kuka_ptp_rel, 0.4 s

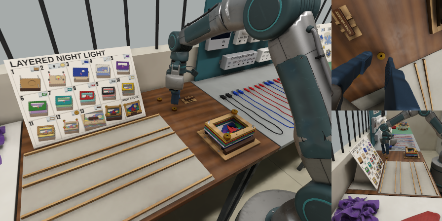R joints -16 36 83 6 67 -53, 592 186 59, -14 5 -99, -91 39 15, 37. Torso joints 30. Base. Camera -65 399 503, 78 -21 -59, -22 -97 5

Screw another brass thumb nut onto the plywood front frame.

PTP_REL {A1 -0.08, A2 0.33, A3 0.40, A4 0.04, A5 -0.72, A6 0.00}
